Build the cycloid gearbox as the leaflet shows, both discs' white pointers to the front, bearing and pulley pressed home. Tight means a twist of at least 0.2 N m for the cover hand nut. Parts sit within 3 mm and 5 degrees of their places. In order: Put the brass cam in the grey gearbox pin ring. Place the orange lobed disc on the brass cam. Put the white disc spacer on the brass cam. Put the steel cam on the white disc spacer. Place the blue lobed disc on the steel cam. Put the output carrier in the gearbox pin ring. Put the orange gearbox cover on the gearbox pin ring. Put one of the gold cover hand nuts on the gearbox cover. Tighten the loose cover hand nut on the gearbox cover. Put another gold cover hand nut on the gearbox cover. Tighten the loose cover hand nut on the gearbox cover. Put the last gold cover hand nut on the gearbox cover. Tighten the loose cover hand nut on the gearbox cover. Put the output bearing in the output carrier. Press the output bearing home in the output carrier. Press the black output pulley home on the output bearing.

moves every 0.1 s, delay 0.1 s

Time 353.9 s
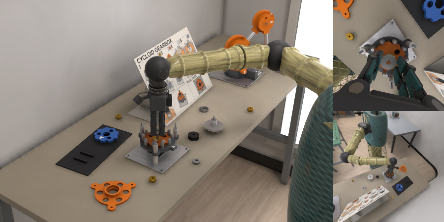C531 R495734603500600499497501600038e605683650

R501507500
R501509501
R500507500
R499504499
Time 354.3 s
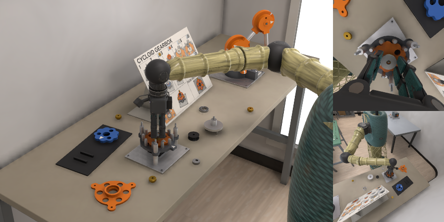C531 R496737603501600499497501600038e606684650

R499503499
hold
hold
R500500499
hold
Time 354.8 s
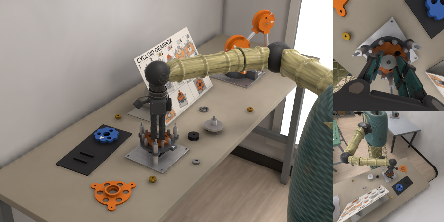C531 R495738603500600499497501600038e605685650

R500501499
hold
R501500500
R500500500
hold
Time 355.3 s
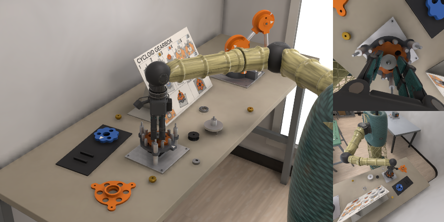C531 R496739603500600500497501600038e606685650

R500501500
R500502500
hold
hold
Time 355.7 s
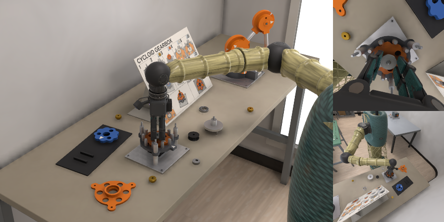C531 R496739603501600499497501600038e606685650

hold
R500502499
R500504499
R500504499
R500503500
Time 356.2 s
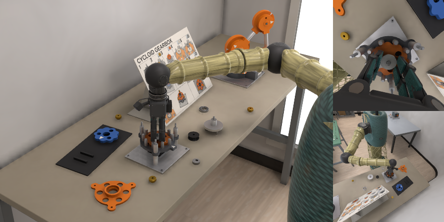C531 R496740603500600499497501600038e606685650

R500502500
R500501500500500500510
R500500499500500500509
hold
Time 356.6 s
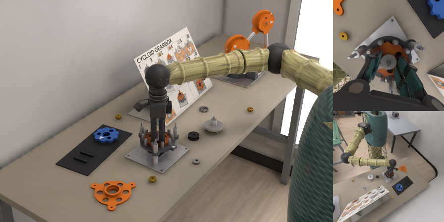C531 R496741603500600499497501600048e606686650

hold
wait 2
R500493500
R500486500500501500500
R503474498500504500500e500491501
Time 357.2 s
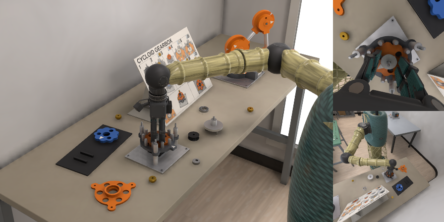C531 R496740603501600499497501600048e606685650

R507466496501508500500e502487502
R516466493501516500500e509488504
R527474489500525500500
R538493485499532499500
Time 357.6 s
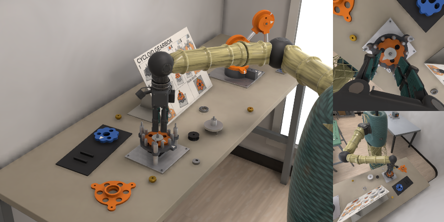C531 R499727601500600500511500599048e608680651

R545513482499536499500
R546533482500536499500e532518507
R543544483500534500500e531523505
R536548485500529500500e527525503
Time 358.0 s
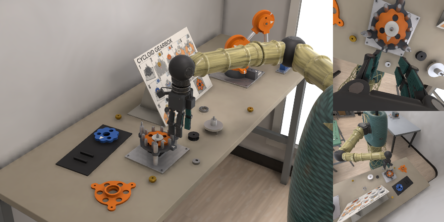C531 R517731594500600500558500581048e620682654

R528543488499523499500
R517532493499516499500
R509521497500509500500
R504511498500504500500
